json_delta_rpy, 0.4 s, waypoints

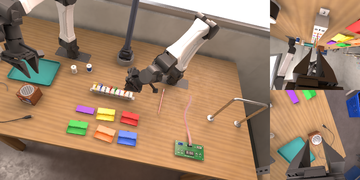R 360 -320 192, 35 13 -93, 92 -21 32, 40. L 247 62 92, 4 -80 -60, 100 5 -1, 18. Camera 729 105 843, -54 0 -84, -21 97 14

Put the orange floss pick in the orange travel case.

{"right": {"position": {"x": 0.0, "y": 0.3, "z": 0.0}}, "left": {"position": {"x": 0.1, "y": -0.1, "z": -9.1}, "rotation": {"roll": -0.2, "pitch": 0.0, "yaw": 0.0}}}
